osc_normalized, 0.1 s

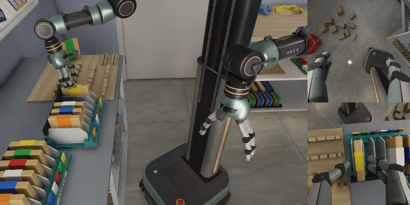R 435 -319 157, -18 20 -96, 57 82 7, 41, tips 0 -30 146, 12 29 147, -12 29 147. L 204 308 221, 16 16 -98, 21 -97 -12, 126, tips 0 75 145, 12 -74 147, -12 -74 147. Base. Camera 621 559 741, -43 -63 -65, -82 57 0

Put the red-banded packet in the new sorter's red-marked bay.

[-0.005, -0.046, 0.037, 0.022, 0.030, -0.211, 0.04, 0.000, -0.056, 0.000, 0.000, 0.050, 0.000, 0.000, 0.056, 0.000, 0.000, 0.000, 0.000, 0.000, 0.000, 0.000, -1.00, 0.000, 0.000, 0.000, 0.000, 0.000, 0.000, 0.000, 0.000, 0.000, 0.000, 0.000, 0.000]
